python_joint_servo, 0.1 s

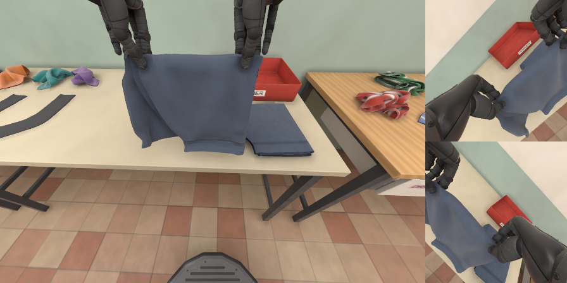R joints 139 28 -79 93 92 -94 56, 509 -60 298, -1 0 -100, 98 20 -1, 3, tips 17 33 125, 20 52 126, 4 51 127, -13 47 122, -27 49 109. L joints 129 37 -64 98 87 -103 49, 508 140 297, -1 0 -100, -98 21 1, 0, tips 24 -38 124, 23 -56 127, 7 -46 125, -12 -47 122, -28 -49 109. Torso joints 131. Base. Head 0 34. Camera 207 0 398, 66 0 -75, 0 -100 0
right.servo_j([2.431, 0.484, -1.385, 1.627, 1.613, -1.639, 0.980])
right.gripper.move(0.003)
right.move_thumb(0.017, 0.033, 0.125)
right.move_index(0.020, 0.052, 0.126)
right.move_middle(0.004, 0.051, 0.127)
right.move_ring(-0.013, 0.047, 0.122)
right.move_little(-0.027, 0.049, 0.109)
left.servo_j([2.246, 0.646, -1.125, 1.704, 1.510, -1.804, 0.848])
left.gripper.move(0.000)
left.move_thumb(0.024, -0.038, 0.124)
left.move_index(0.023, -0.056, 0.127)
left.move_middle(0.007, -0.046, 0.125)
left.move_ring(-0.012, -0.047, 0.122)
left.move_little(-0.028, -0.049, 0.109)
torso.move(0.131)
base.move(0.000, 0.000, 0.000)
head.move(-0.001, 0.601)

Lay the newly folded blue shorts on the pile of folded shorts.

right.servo_j([2.432, 0.481, -1.385, 1.624, 1.613, -1.640, 0.981])
right.gripper.move(0.000)
right.move_thumb(0.020, 0.070, 0.108)
right.move_index(0.019, 0.031, 0.116)
right.move_middle(0.005, 0.037, 0.120)
right.move_ring(-0.013, 0.048, 0.122)
right.move_little(-0.028, 0.049, 0.109)
left.servo_j([2.246, 0.647, -1.124, 1.704, 1.511, -1.805, 0.847])
left.move_thumb(0.020, -0.070, 0.108)
left.move_index(0.019, -0.033, 0.117)
left.move_middle(0.005, -0.038, 0.120)
base.move(-0.004, -0.059, 0.004)
head.move(-0.002, 0.601)
